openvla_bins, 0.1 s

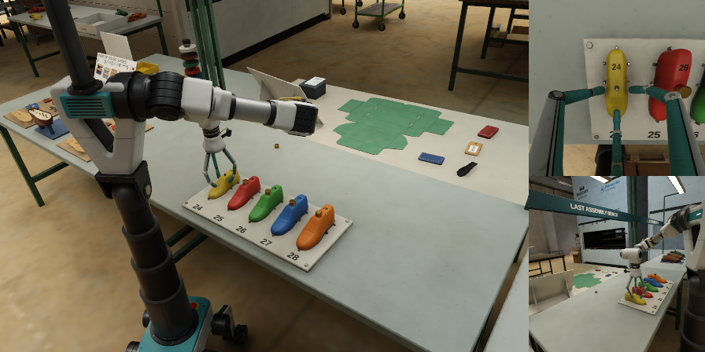R -166 17 1586, 10 82 57, 35 50 -79, 52, tips 0 -32 199, 29 17 200, -28 16 199. Base. Camera 954, -10 -82 -57

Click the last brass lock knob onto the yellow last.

129 118 124 128 128 128 74 128 130 128 126 127 128 129 128 128 128 128 128
